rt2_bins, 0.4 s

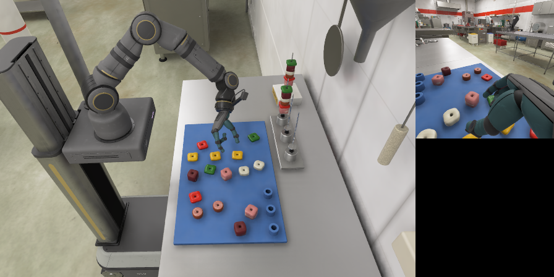R 478 -104 89, 41 -54 -73, -79 -61 0, 33, tips 13 8 104, 13 71 105, 5 36 62. Base. Camera 463 -767 794, -6 70 -71, 100 1 -7

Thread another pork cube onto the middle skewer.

0 109 108 117 128 127 101 151 128 128 128 128 128 128 128 128 128 128 128 128
